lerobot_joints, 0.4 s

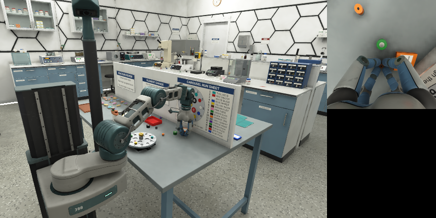R joints -75 -25 57 46 -1 77 21, 8 679 871, 0 0 -100, 18 98 0, 12, tips 0 -16 158, 16 0 158, 0 15 158, -16 0 158. Torso joints 538. Base. Camera 762 -120 1407, -73 60 -33, 63 77 2
{"j1.pos": -74.9, "j2.pos": -25.2, "j3.pos": 56.9, "j4.pos": 46.2, "j5.pos": -1.1, "j6.pos": 76.8, "j7.pos": 21.3, "grip.pos": 8, "thumb_x.pos": 0.0, "thumb_y.pos": -15.6, "thumb_z.pos": 158.1, "index_x.pos": 16.0, "index_y.pos": 0.0, "index_z.pos": 157.5, "middle_x.pos": 0.0, "middle_y.pos": 15.5, "middle_z.pos": 158.4, "ring_x.pos": -15.9, "ring_y.pos": 0.0, "ring_z.pos": 157.9, "t1.pos": 538.1, "forward.pos": 0.0, "left.pos": 0.0, "turn_left.pos": 0.0}

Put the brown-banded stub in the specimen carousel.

{"j1.pos": -74.9, "j2.pos": -25.2, "j3.pos": 56.9, "j4.pos": 46.2, "j5.pos": -1.1, "j6.pos": 76.8, "j7.pos": 21.3, "grip.pos": 0, "thumb_x.pos": 0.0, "thumb_y.pos": -8.9, "thumb_z.pos": 154.7, "index_x.pos": 7.5, "index_y.pos": 0.0, "index_z.pos": 153.7, "middle_x.pos": 0.0, "middle_y.pos": 4.9, "middle_z.pos": 153.1, "ring_x.pos": -6.4, "ring_y.pos": 0.0, "ring_z.pos": 153.5, "t1.pos": 538.0, "forward.pos": -0.1, "left.pos": 0.0, "turn_left.pos": 0.0}
